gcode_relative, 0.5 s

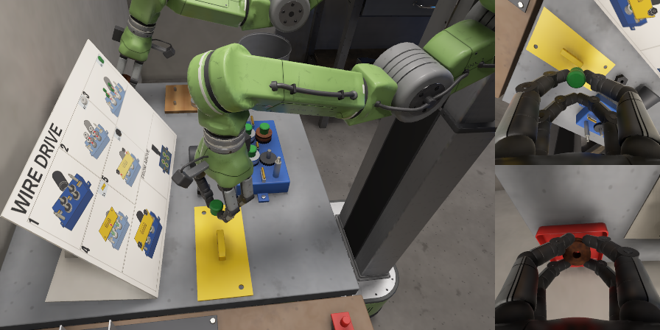R 680 -158 90, 40 -3 -92, 5 100 -1, 8, tips 22 -10 144, 18 14 144, -18 15 145, -18 -17 145. L 463 277 126, 0 1 -100, 56 -83 0, 12, tips 18 12 145, 18 -16 146, -18 -5 143, -18 5 143. Base. Camera 498 650 635, -13 -66 -74, -99 13 6

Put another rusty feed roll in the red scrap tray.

T1 G91 G1 X72.4 Y-0.7 Z-14.0 A0.2 B-5.0 C-1.5 S0.0
T2 G91 G1 X0.4 Y-0.1 Z-0.1 A0.0 B0.0 C0.0 S0.0
